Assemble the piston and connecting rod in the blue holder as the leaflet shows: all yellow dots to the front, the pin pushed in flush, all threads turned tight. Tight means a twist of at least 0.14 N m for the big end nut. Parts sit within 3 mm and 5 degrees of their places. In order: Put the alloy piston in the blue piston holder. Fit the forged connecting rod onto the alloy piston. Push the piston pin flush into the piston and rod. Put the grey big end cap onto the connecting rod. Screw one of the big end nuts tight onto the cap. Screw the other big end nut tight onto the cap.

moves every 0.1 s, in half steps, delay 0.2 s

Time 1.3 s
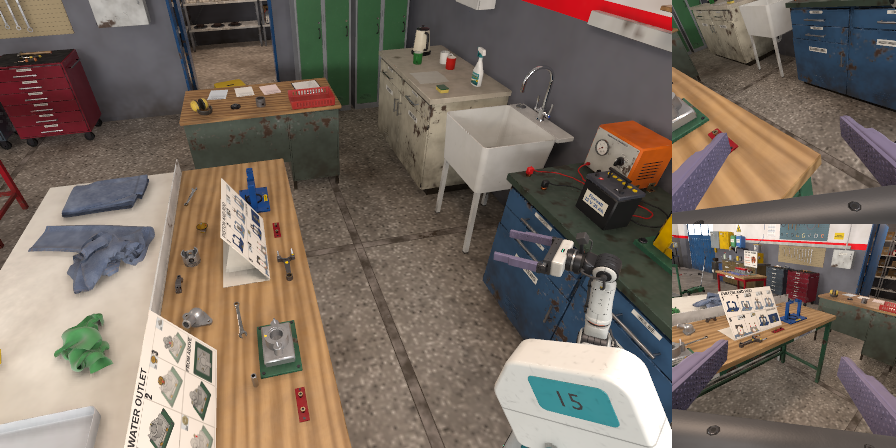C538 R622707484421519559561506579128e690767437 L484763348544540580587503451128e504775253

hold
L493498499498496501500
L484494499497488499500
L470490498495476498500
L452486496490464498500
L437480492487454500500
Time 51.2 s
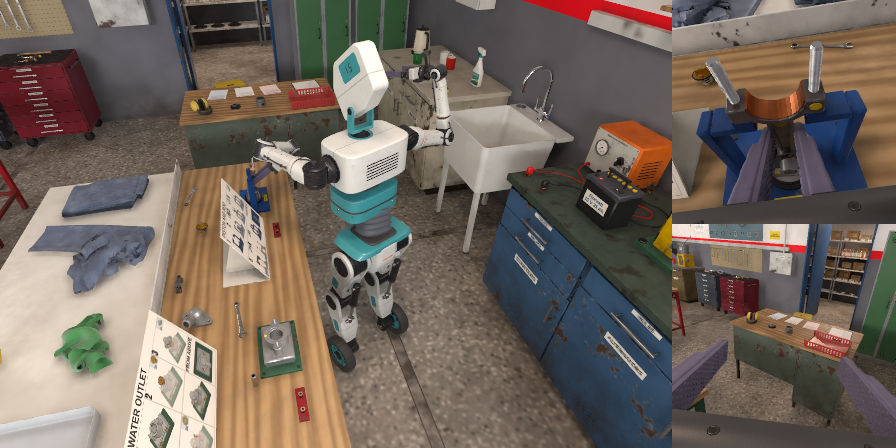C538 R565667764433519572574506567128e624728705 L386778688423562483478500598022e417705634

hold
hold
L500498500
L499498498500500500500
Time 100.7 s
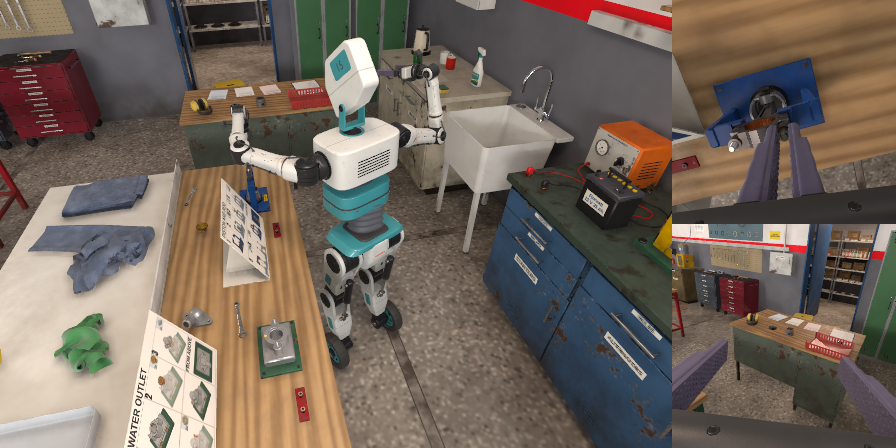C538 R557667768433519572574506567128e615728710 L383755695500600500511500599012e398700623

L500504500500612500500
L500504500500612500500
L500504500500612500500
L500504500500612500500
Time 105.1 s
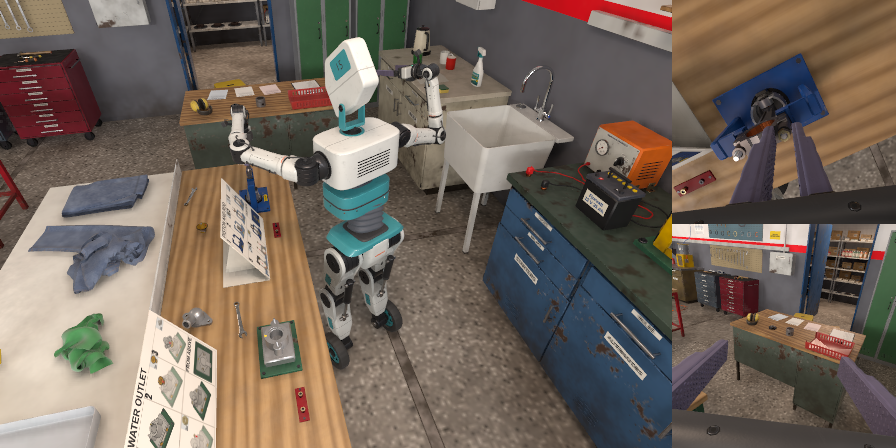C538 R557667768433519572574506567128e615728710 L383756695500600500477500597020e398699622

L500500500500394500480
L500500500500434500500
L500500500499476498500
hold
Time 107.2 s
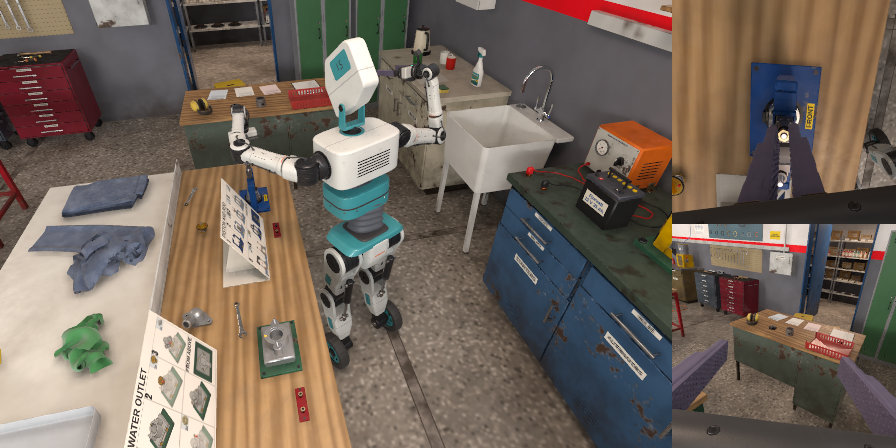C538 R557667768433519572574506567128e615728710 L383756695500600500598500521012e398699623

L500500500500614500500
L500500500500616500500
L500500500500616500500
L500500500500616500500
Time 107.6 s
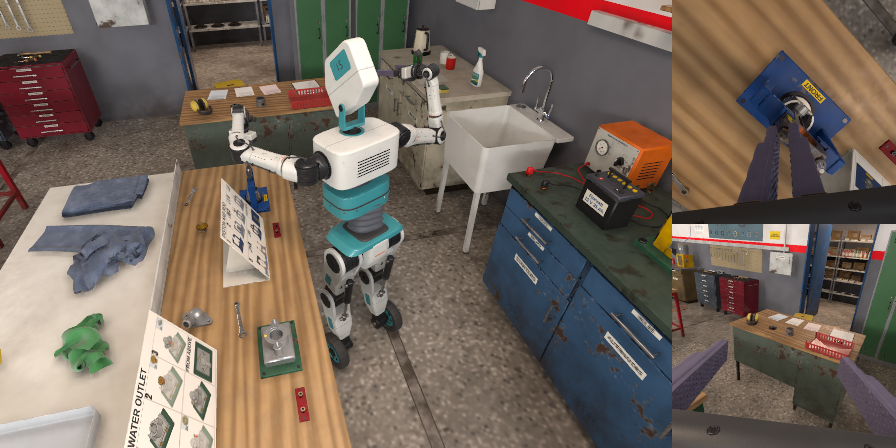C538 R557667768433519572574506567128e615728710 L383756695500600500579500439012e398699622

L500500500500616500500
L500500500500614500500
L500500500500614500500
L500500500500616500500
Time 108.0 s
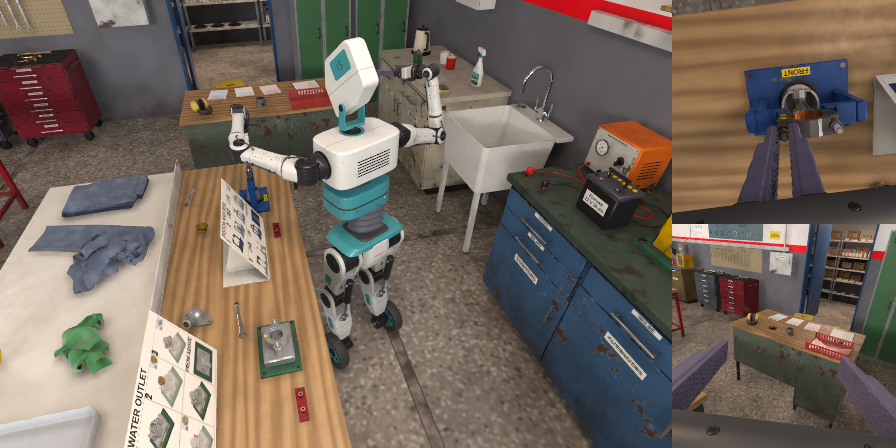C538 R557667768433519572574506567128e615728710 L383756695500600500504500400012e398699622

L500500500500616500500
L500500500500614500500
L500500500500606500510
L500500500500568500508
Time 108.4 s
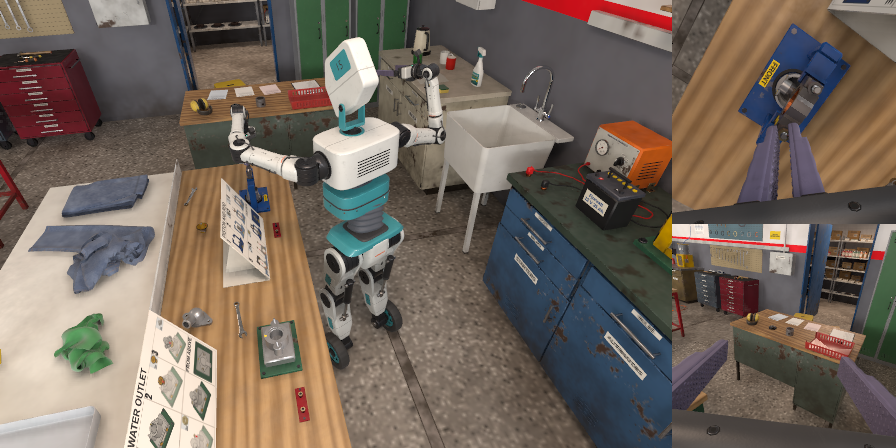C538 R557667768433519572574506567128e615728710 L383756695500600500426500432012e398698622

hold
hold
L500500500500492500500
L500500500500452500500
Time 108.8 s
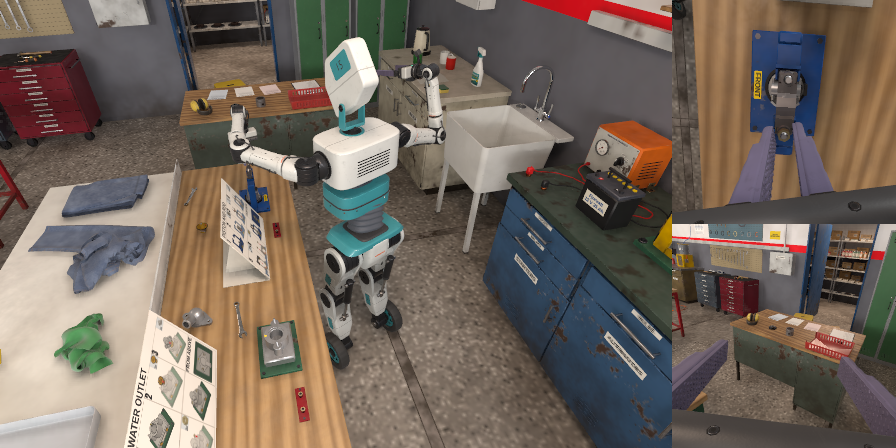C538 R557667768433519572574506567128e615728710 L383756695500600500410500457020e398698622

L500500500500408500500
L500500500500388500500
L500500500500384500500
L500500500500384500500
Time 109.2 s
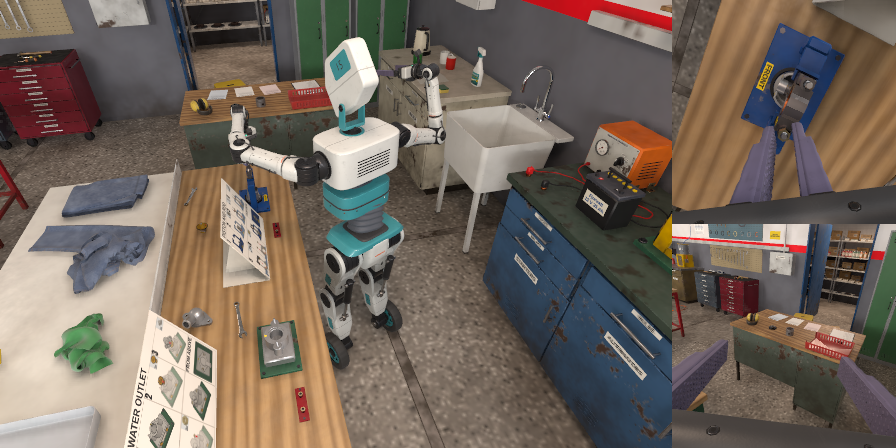C538 R557667768433519572574506567128e615728710 L383756695500600500447500415020e398699622

L500500500500386500500
L500500500500386500500
L500500500500384500500
L500500500500384500500
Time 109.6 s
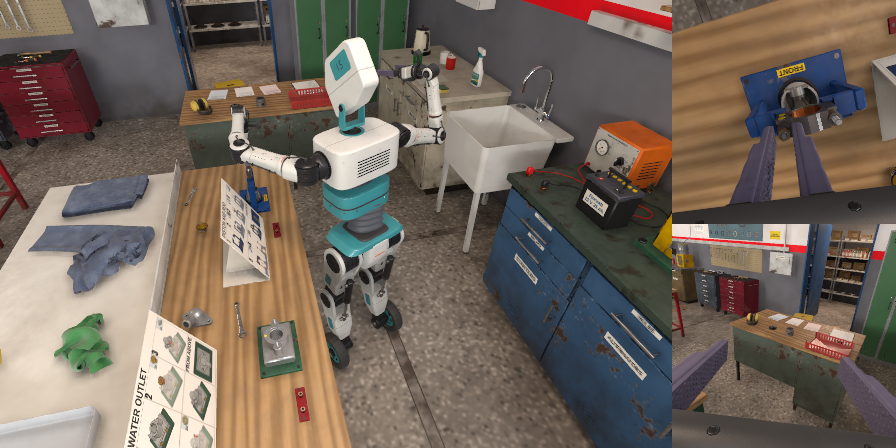C538 R557667768433519572574506567128e615728710 L382756695500600500531500405020e398699622

L500500500500384500500
L502500499500386500500
L502500499502386499500
L500500500502384499500
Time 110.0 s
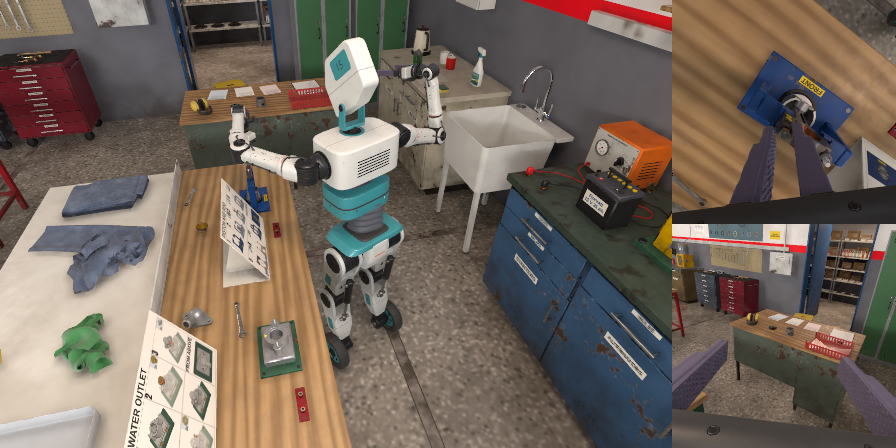C538 R557667768433519572574506567128e615728710 L383756695500600500593500463020e398699623

L498500501500384500500
L500500500500384500500
L500500500500384500500
L500500500500386500500
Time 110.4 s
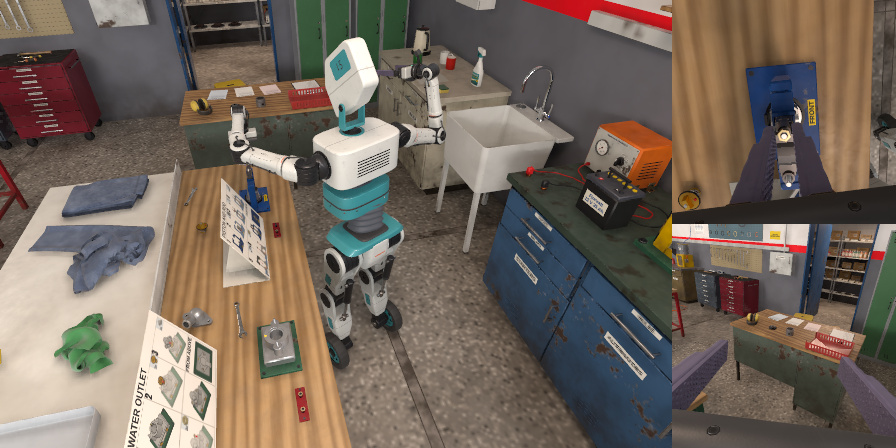C538 R557667768433519572574506567128e615728710 L383756695500600500588500547020e398700622

L500500500500386500500
L500500500500384500500
L500500500500384500500
L500500500500386500500
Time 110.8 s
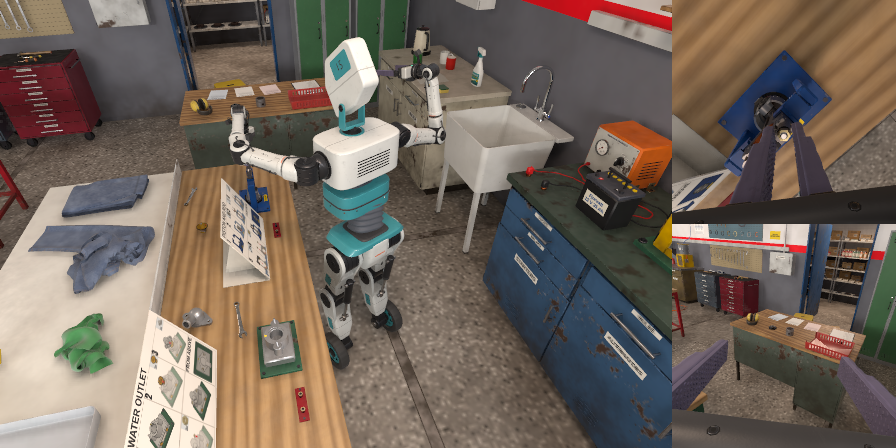C538 R557667768433519572574506567128e615728710 L383756695500600500521500598020e398700622

L500500500500386500500
L500500500500384500500
L500502500499392498480e502496504
L500502500499434498500
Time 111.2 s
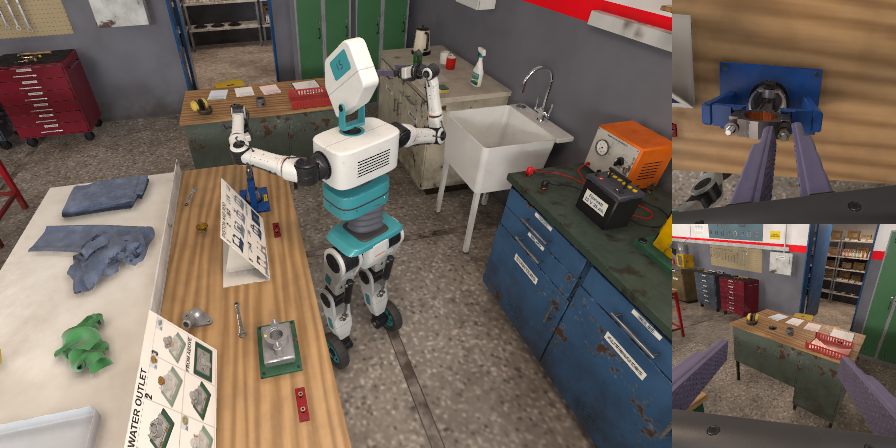C538 R557667768433519572574506567128e615728710 L382756695500600500438500579020e398701623

L500498500500476500500
hold
L500500500
hold
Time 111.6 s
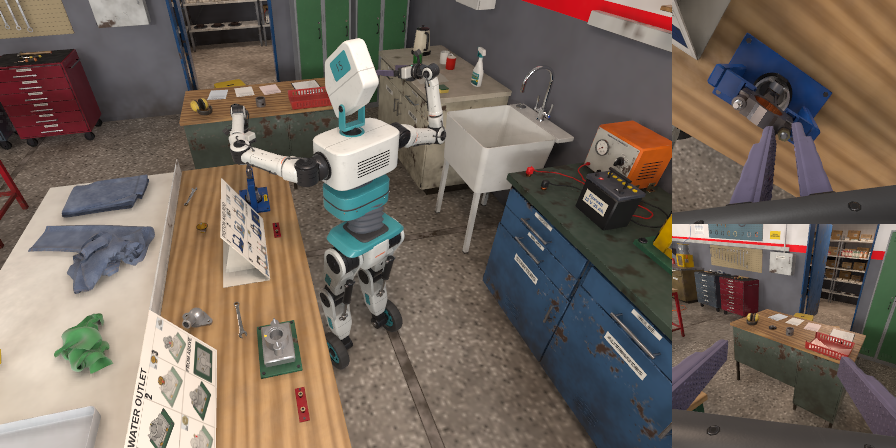C538 R557667768433519572574506567128e615728710 L383756695500600500418500557012e398700623

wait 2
L500500500500550500500
L500500500500598500500
L500500500500614500500
L500500500500614500500
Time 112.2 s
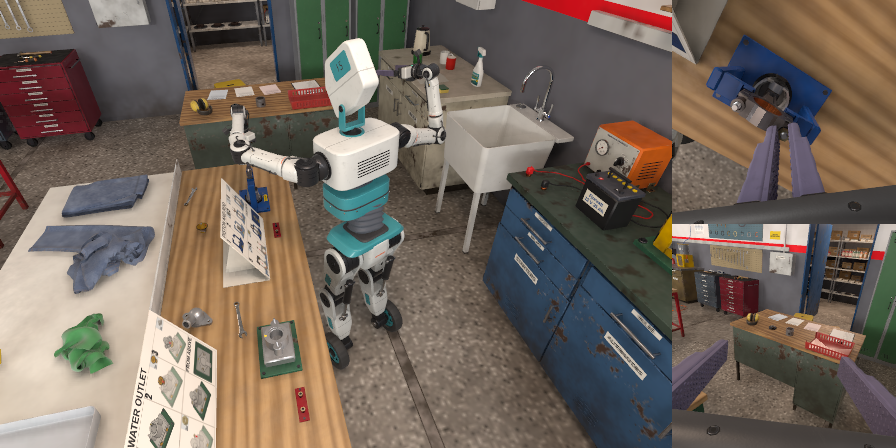C538 R557667768433519572574506567128e615728710 L383756695500600500435500576012e398700623

L500500500500614500500
L500500500500616500500
L500500500500616500500
L500500500500614500500
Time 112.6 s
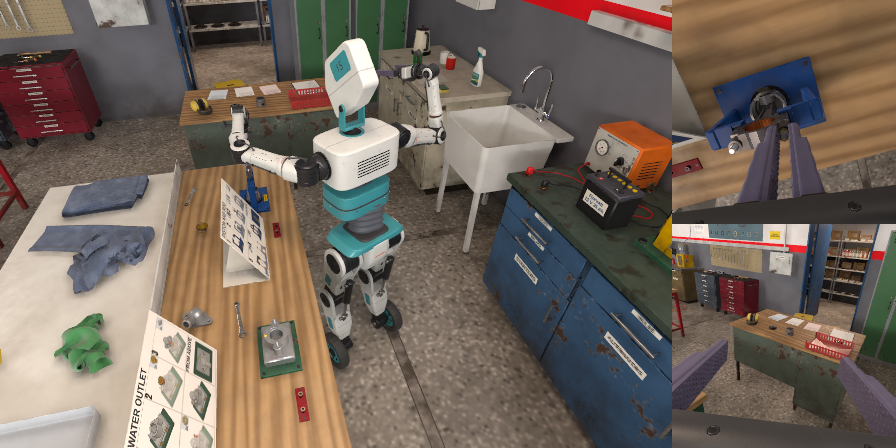C538 R557667768433519572574506567128e615728710 L383756695500600500515500599012e398699623

L500500500500614500500
L500500500500616500500
L500500500500616500500
L500500500500616500500
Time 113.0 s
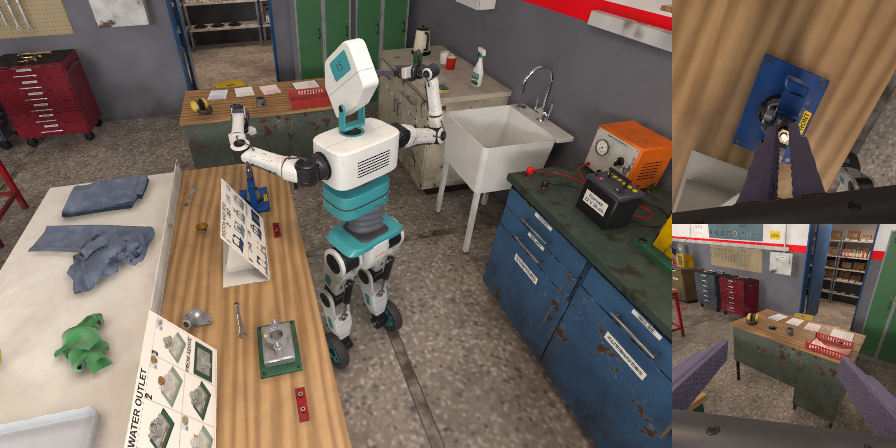C538 R557667768433519572574506567128e615728710 L383756695500600500586500552012e398699623

L500500500500616500500
L500500500500614500500
L500500500500614500500
L500500500500616500500
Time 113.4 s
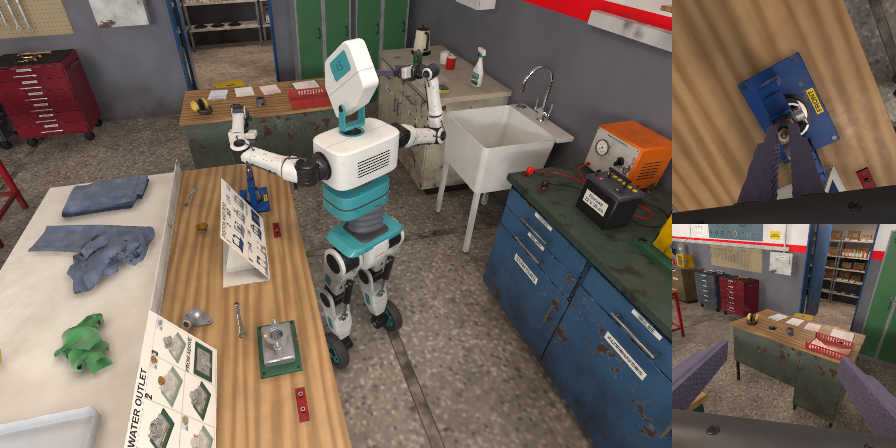C538 R557667768433519572574506567128e615728710 L383756695500600500595500467012e398699622

L500500500500616500500
L500500500500616500500
L500500500500616500500
L500502500500614500500
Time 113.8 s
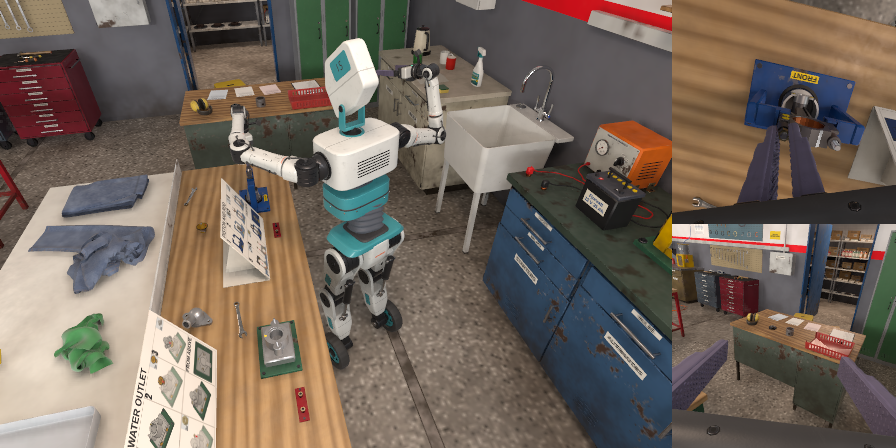C538 R557667768433519572574506567128e615728710 L383756695500600500536500407012e398699622

L500502500500614500500
L500502500500616500500
L500502500500616500500
L500502500500608500510
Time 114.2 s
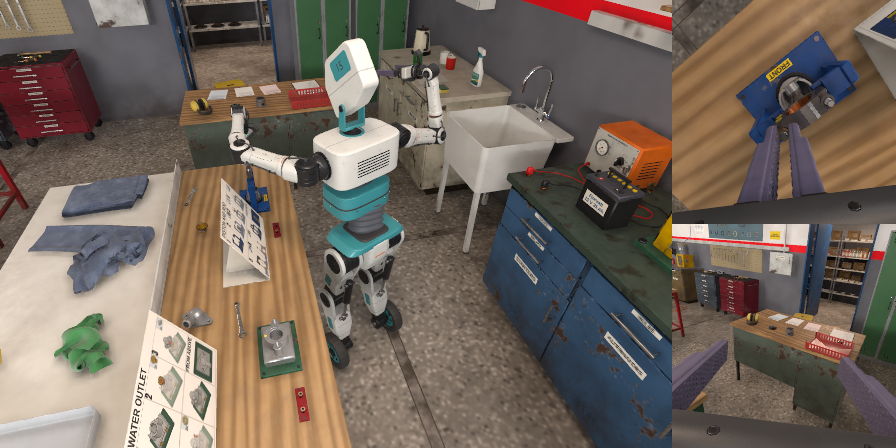C538 R557667768433519572574506567128e615728710 L383756695500600500452500412012e398699622

L500500500500566500508
L500500500500522500500
L500500500500504500500
L500500500500492500500
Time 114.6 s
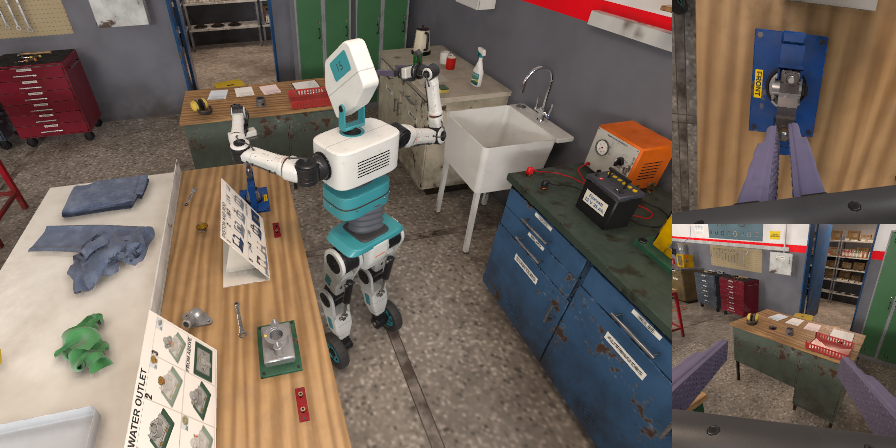C538 R557667768433519572574506567128e615728710 L383756695500600500410500457022e398699622

L500500500500450500500
L500500500500408500500
L500500500500390500500
L500500500500386500500
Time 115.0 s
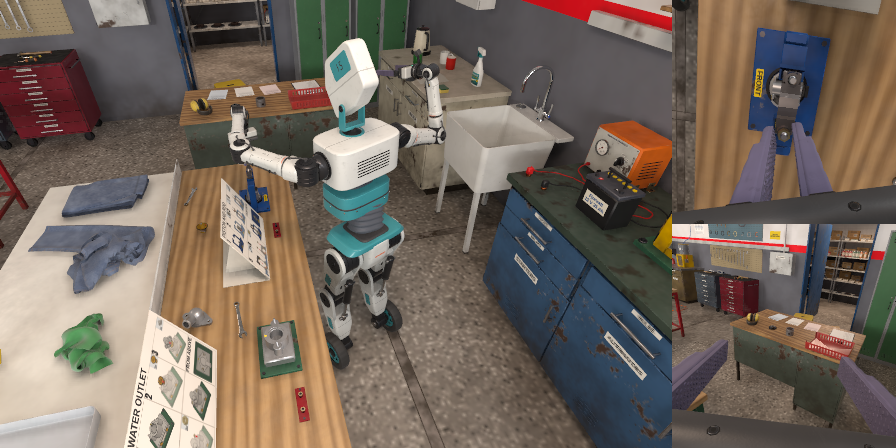C538 R557667768433519572574506567128e615728710 L383756695500600500423500436020e398699622

L500500500500384500500
L500500500500384500500
L500500500500384500500
L500500500500384500500
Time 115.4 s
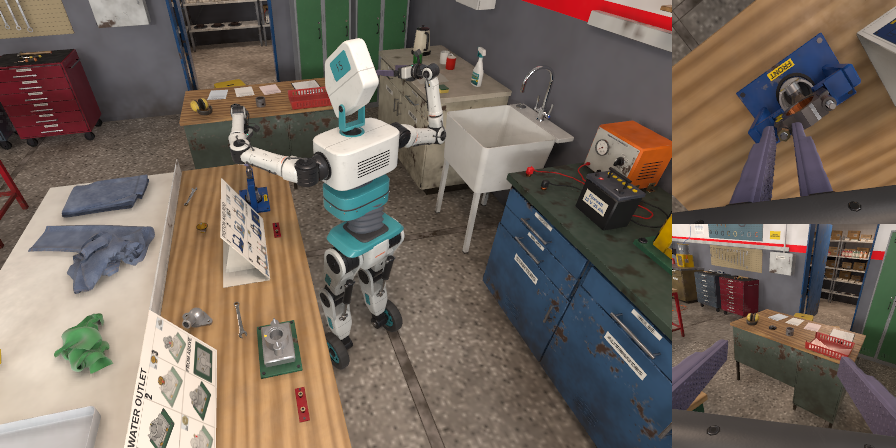C538 R557667768433519572574506567128e615728710 L383756695500600500499500400020e398699622

L500500500500384500500
L500500500500386500500
L500500500502386499500
L500500500502384499500
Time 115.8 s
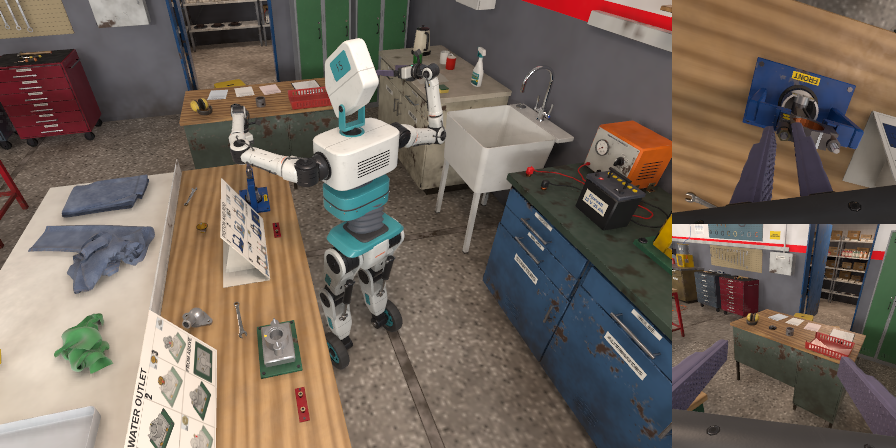C538 R557667768433519572574506567128e615728710 L382756695500600500576500435020e398699623

L500500500500384500500
L500500500500384500500
L500502500500386500500
L500500500500386500500
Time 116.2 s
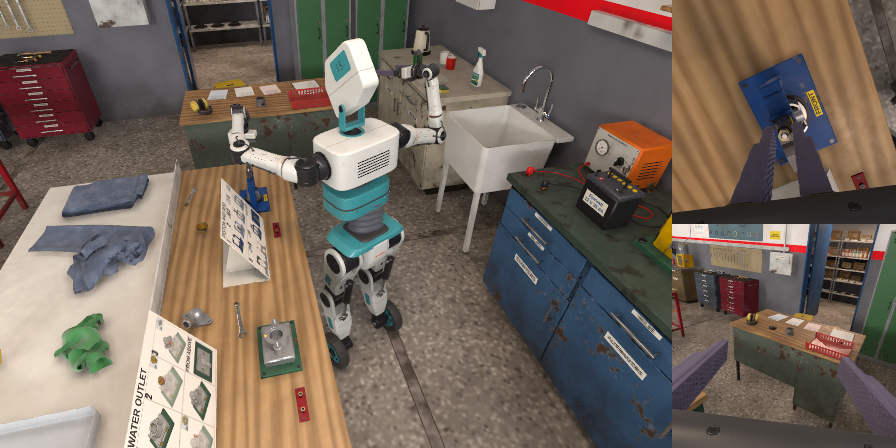C538 R557667768433519572574506567128e615728710 L383756695500600500599500516020e398700623

L500500500500384500500e500494500
L500500500500384500500
L500500500500384500500
L500500500500386500500
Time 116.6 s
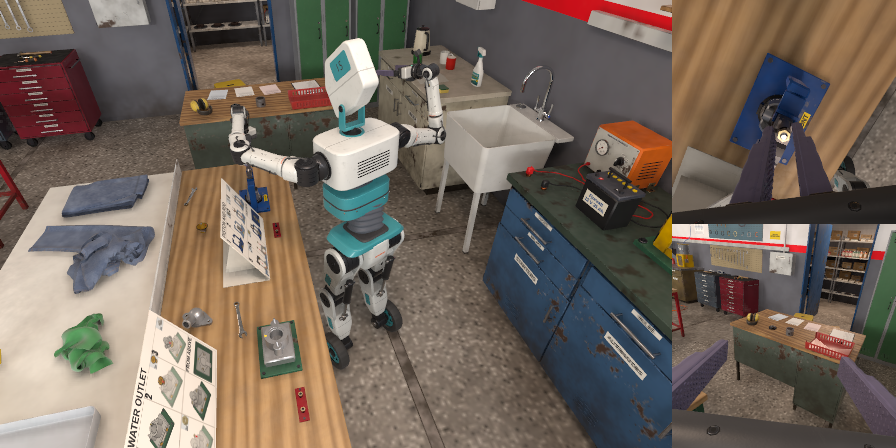C538 R557667768433519572574506567128e615728710 L382756695500600500551500586020e398699622

L500500500500386500500
L502500499500384500500
L502500499500384500500
L500500500500392500480
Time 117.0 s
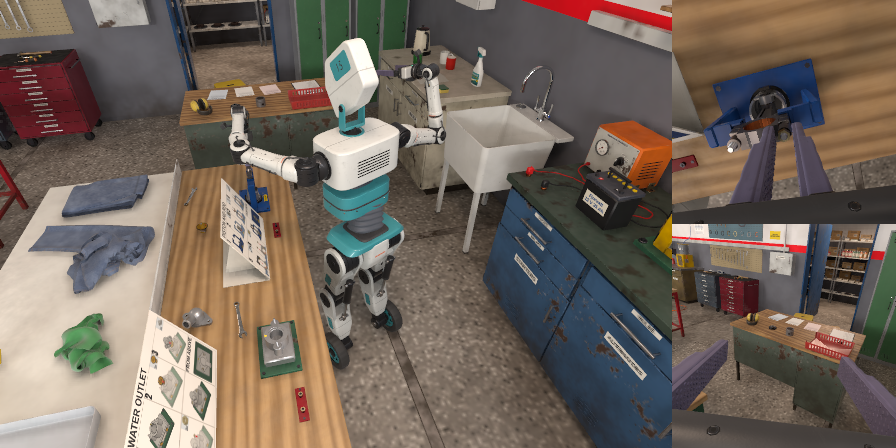C538 R557667768433519572574506567128e615728710 L383756695500600500467500594020e398700622

L500500500500434500500
L500500500500478500500
L500500500500496500500
hold
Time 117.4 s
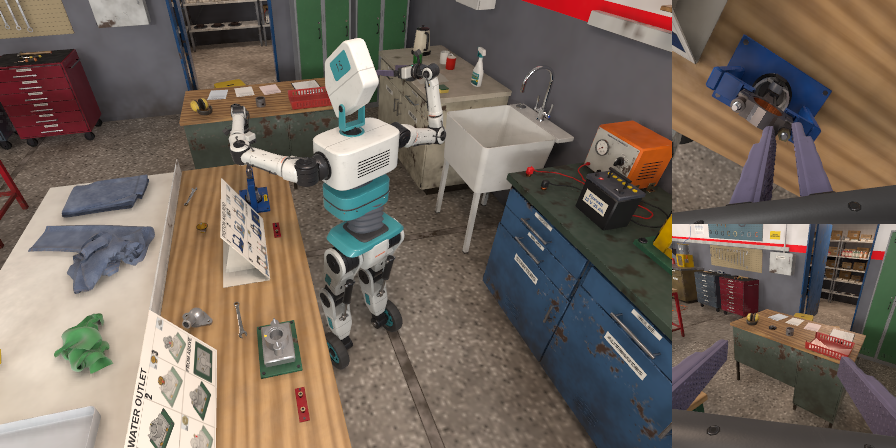C538 R557667768433519572574506567128e615728710 L383756695500600500418500557012e398700622

hold
L500500500500550500500
L500500500500598500500
L500500500500614500500
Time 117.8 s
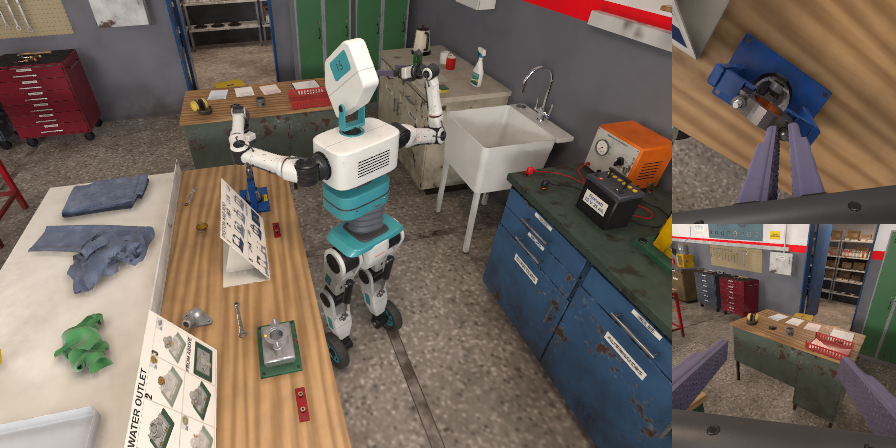C538 R557667768433519572574506567128e615728710 L383756695500600500420500560012e398700622

L500500500500614500500
L500500500500616500500
L500500500500616500500
L500500500500614500500
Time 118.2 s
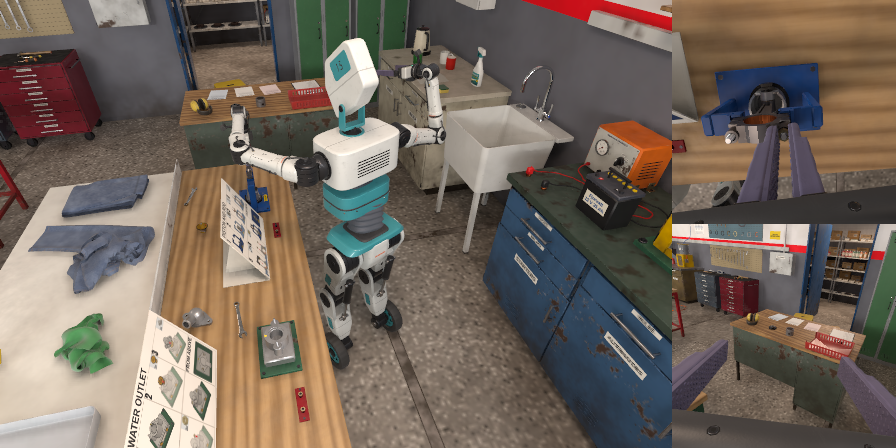C538 R557667768433519572574506567128e615728710 L383756695500600500494500600012e398700622

L500500500500614500500
L500500500500616500500
L500500500500616500500
L500500500500616500500
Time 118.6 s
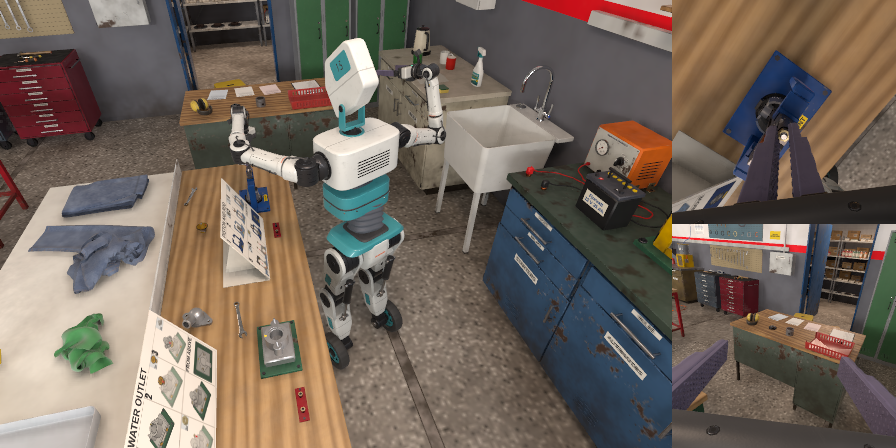C538 R557667768433519572574506567128e615728710 L383756695500600500572500569012e398700622

L500500500500616500500
L500500500500614500500
L500500500500614500500
L500500500500616500500
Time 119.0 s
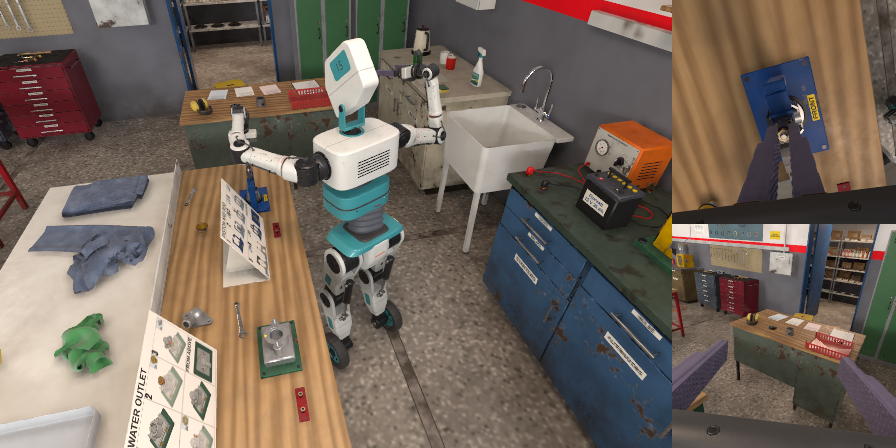C538 R557667768433519572574506567128e615728710 L383756695500600500598500478012e398699622

L500500500500616500500
L500500500500616500500
L500500500500614500500
L500500500500614500500
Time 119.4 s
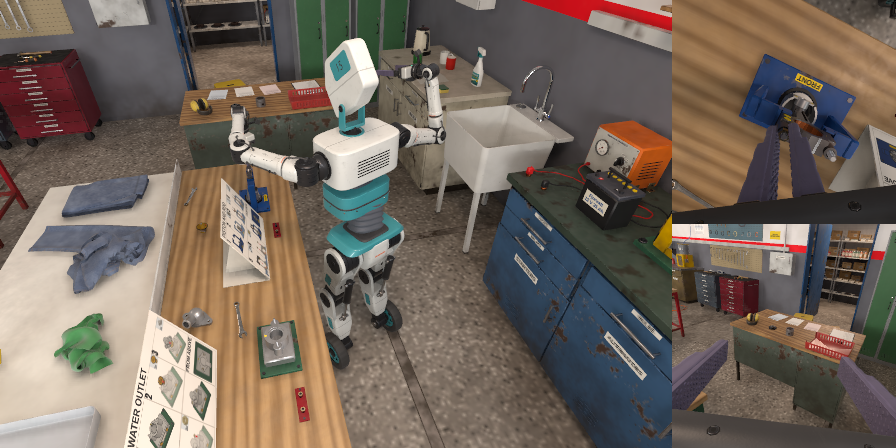C538 R557667768433519572574506567128e615728710 L383756695500600500555500417012e398699622

L500500500500616500500
L500500500500616500500
L500500500500616500500
L500500500500616500500
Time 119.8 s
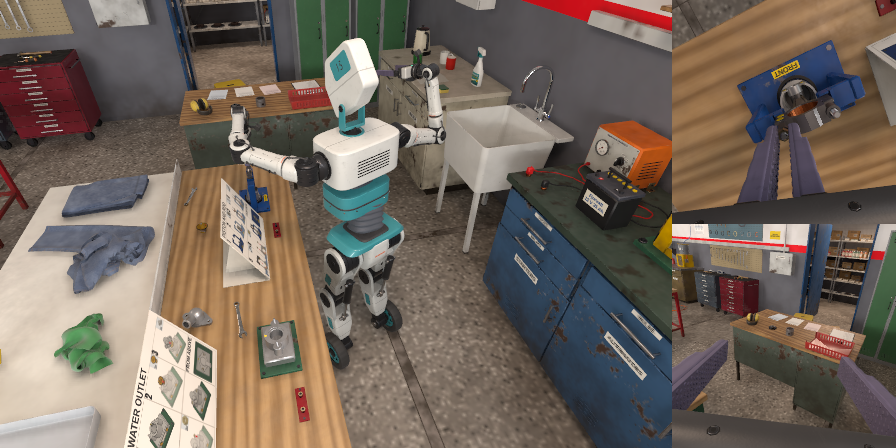C538 R557667768433519572574506567128e615728710 L383756695500600500472500404012e398699622

L500500500500606500510
L500500500500566500508
L500500500500524500500
hold
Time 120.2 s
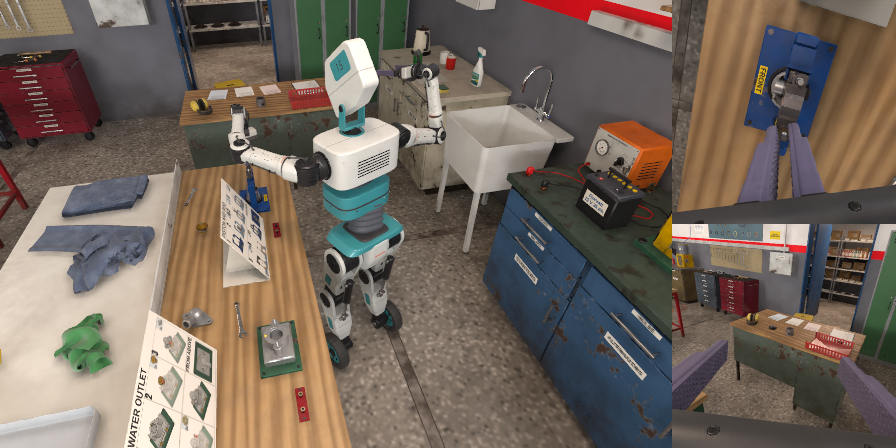C538 R557667768433519572574506567128e615728710 L383756695500600500412500453012e398699622

L500500500500492500500
L500500500500450500500
L500500500500408500500
L500500500500388500500
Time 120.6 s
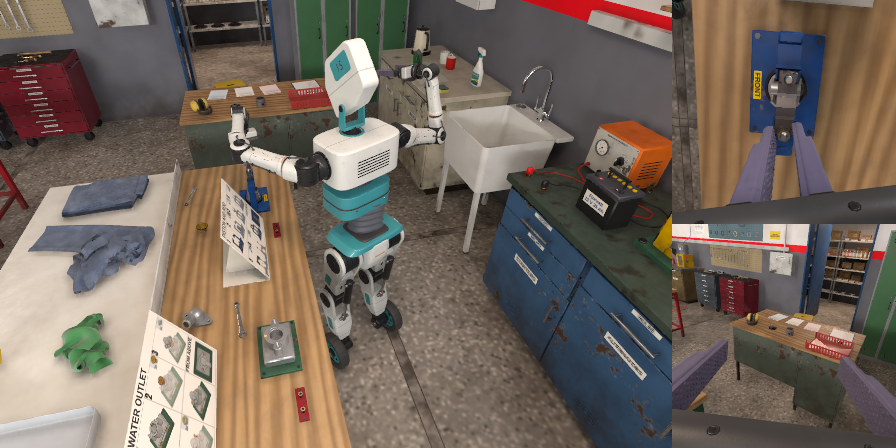C538 R557667768433519572574506567128e615728710 L383756695500600500413500451020e398699622

L500500500500384500500
L500500500500384500500
L500500500500386500500
L500500500500386500500
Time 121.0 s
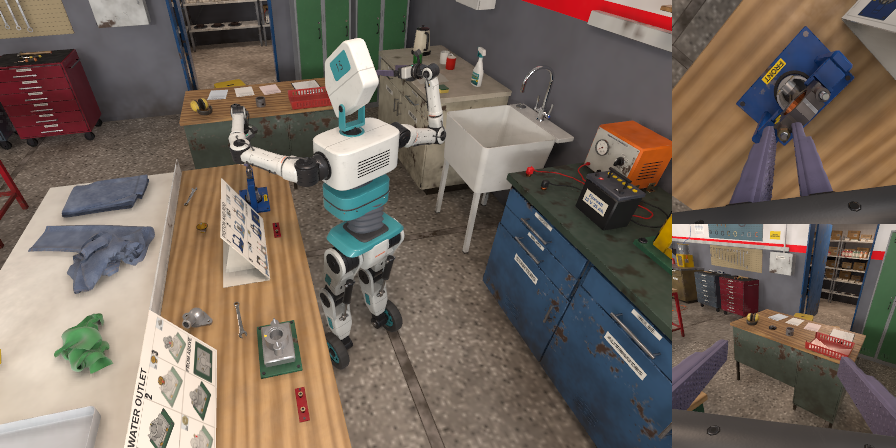C538 R557667768433519572574506567128e615728710 L383756695500600500477500403020e398699622

L500500500500384500500
L500500500500384500500
L500500500500384500500
L500500500500386500500
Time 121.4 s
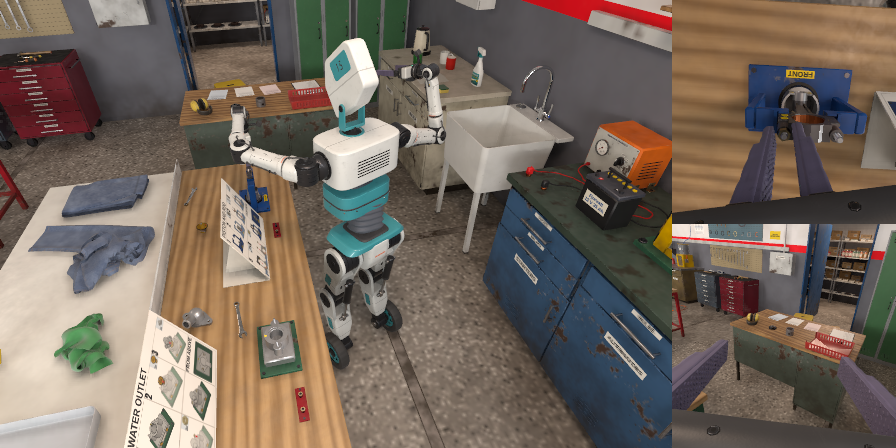C538 R557667768433519572574506567128e615728710 L382756695500600500560500420020e398699623

L500500500500386500500
L500500500500384500500
L502500499500384500500
L500500500500384500500
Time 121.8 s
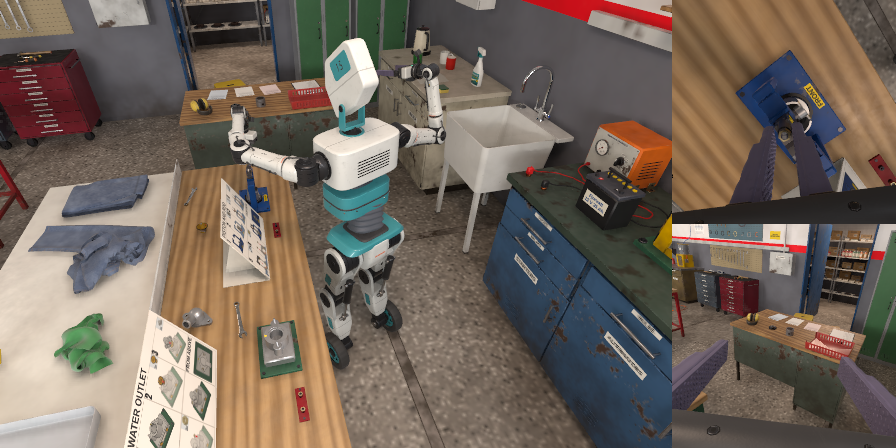C538 R557667768433519572574506567128e615728710 L382756695500600500600500494020e398700623

L500500500501386502500
L500500500501386502500
L500500500500384500500
L500500500500384500500e500496500
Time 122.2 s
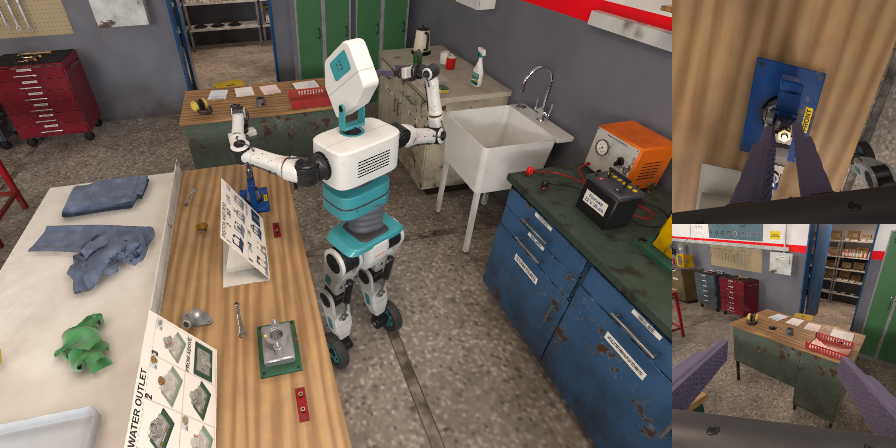C538 R557667768433519572574506567128e615728710 L383756695500600500569500573020e398700622

L500500500500384500500
L500500500500386500500
L500502500500386500500
L500500500500384500500
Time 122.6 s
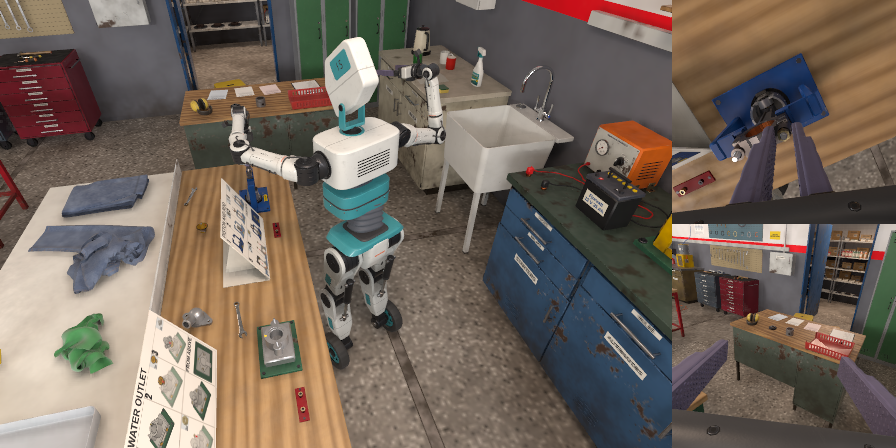C538 R557667768433519572574506567128e615728710 L383756695500600500478500597020e398700623

L500500500500392500480
L500500500500434500500
L500500500500476500500
hold
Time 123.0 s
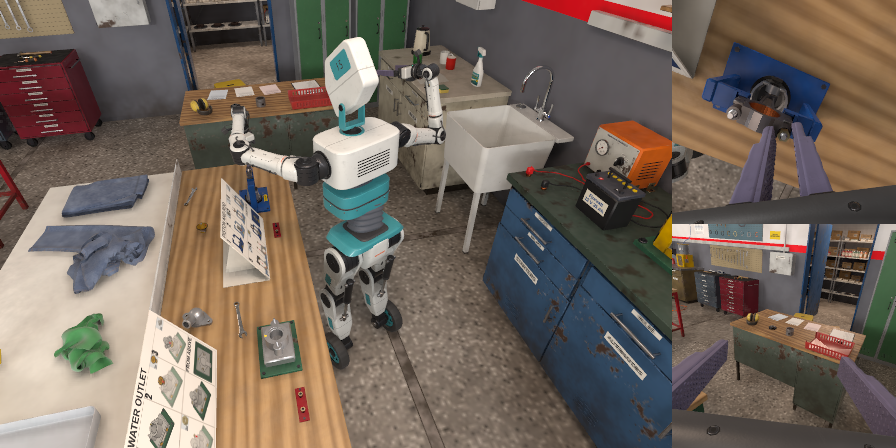C538 R557667768433519572574506567128e615728710 L382756695500600500420500560020e398700623

hold
L500500500
hold
hold
L500500500500550500500
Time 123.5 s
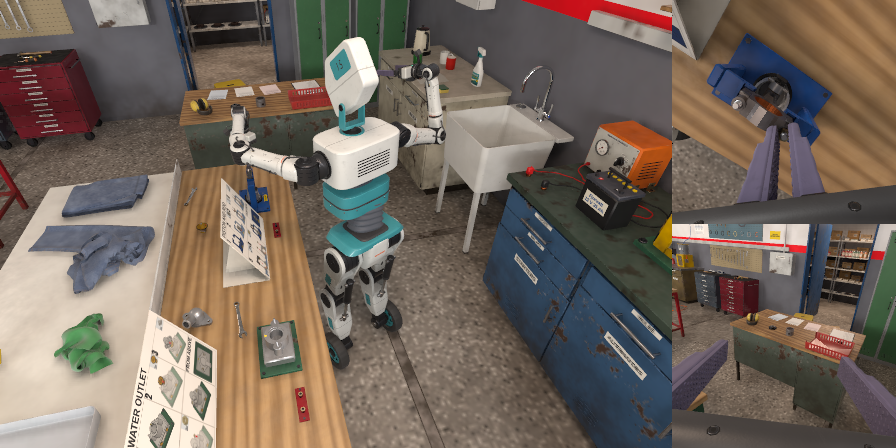C538 R557667768433519572574506567128e615728710 L383756695500600500418500557012e398700623

L500500500500598500500
L500500500500614500500
L500500500500614500500
L500500500500616500500
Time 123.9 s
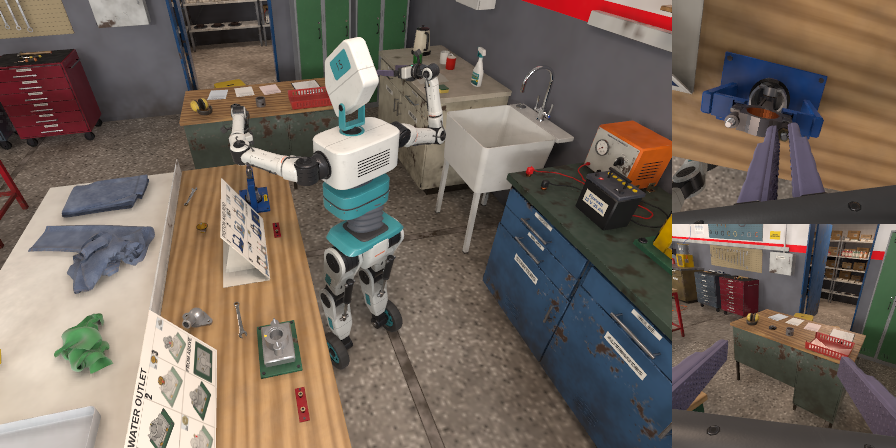C538 R557667768433519572574506567128e615728710 L383756695500600500462500593012e398700623

L500500500500616500500
L500500500500616500500
L500500500500616500500
L500500500500614500500
